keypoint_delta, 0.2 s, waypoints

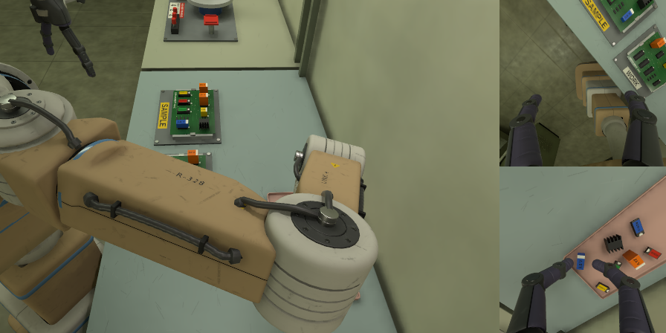R 117 642 314, -1 100 1, 60 0 80, 28, tips 0 -23 146, 0 22 147. L -402 450 722, 0 100 0, 83 0 -56, 126, tips 0 75 146, 0 -74 147. Base. Camera 724, 4 74 67, 100 -5 0

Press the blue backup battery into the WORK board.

R518507483497500498506499503t500500500i500500500 L500500500 B500500500
